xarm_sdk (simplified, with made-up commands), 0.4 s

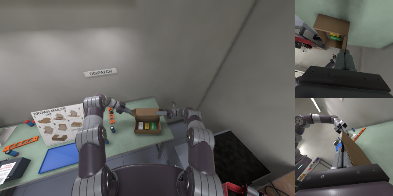R 549 -85 168, 0 100 -1, 83 0 -56, 7. L 566 152 156, 2 -76 -65, 100 5 -3, 6. Base. Camera 28 0 847, 72 0 -69, 1 -100 0
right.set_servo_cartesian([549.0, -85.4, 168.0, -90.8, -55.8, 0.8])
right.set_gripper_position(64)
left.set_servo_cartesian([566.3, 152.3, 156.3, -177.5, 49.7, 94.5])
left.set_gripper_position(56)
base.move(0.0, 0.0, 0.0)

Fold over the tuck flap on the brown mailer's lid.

right.set_servo_cartesian([542.6, -116.4, 174.3, -90.7, -40.1, -0.8])
right.set_gripper_position(125)
left.set_servo_cartesian([565.5, 152.7, 156.6, -177.4, 50.0, 94.5])
left.set_gripper_position(3)
base.move(-0.1, 0.1, 0.0)
